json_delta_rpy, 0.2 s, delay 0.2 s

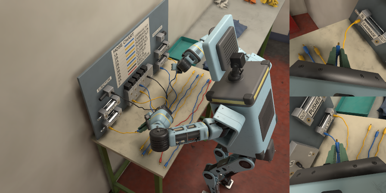R 543 -211 181, 52 -50 -69, -78 -60 -16, 12. L 508 340 98, 57 48 -67, 70 -71 9, 12. Base. Camera -133 1167 1489, 40 -56 -72, -85 -53 -6

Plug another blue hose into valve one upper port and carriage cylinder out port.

{"right": {"position": {"x": 5.3, "y": 47.9, "z": 0.9}, "rotation": {"roll": 1.2, "pitch": -1.3, "yaw": 6.6}, "grip": 0.00}, "left": {"position": {"x": 4.5, "y": -2.0, "z": 1.2}, "rotation": {"roll": -0.9, "pitch": -0.8, "yaw": -6.9}, "grip": 0.00}}
